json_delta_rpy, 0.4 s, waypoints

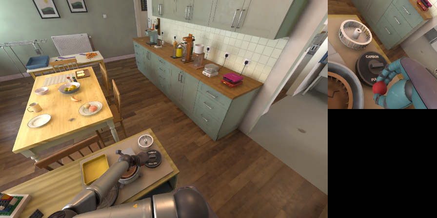R 463 29 911, 0 0 -100, 43 -90 0, 21, tips 14 28 124, 24 64 125, 5 64 125, -10 42 56, -22 42 51. Base. Camera 15 114 1765, 66 -38 -65, -49 -87 0

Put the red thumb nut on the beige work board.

{"arm": {"position": {"x": -55.3, "y": -113.0, "z": -3.9}, "rotation": {"roll": 0.0, "pitch": -0.1, "yaw": -29.6}, "grip": 0.06, "thumb": {"thumb_x": 1.9, "thumb_y": 23.9, "thumb_z": -8.0}, "index": {"index_x": -1.8, "index_y": -12.4, "index_z": -4.0}, "middle": {"middle_x": 0.1, "middle_y": -10.9, "middle_z": -4.3}, "ring": {"ring_x": -0.2, "ring_y": 0.3, "ring_z": -0.3}, "little": {"little_x": 0.8, "little_y": -0.8, "little_z": 0.7}}, "base": {"forward": 0.0, "left": -0.1, "turn_left": 0.0}}
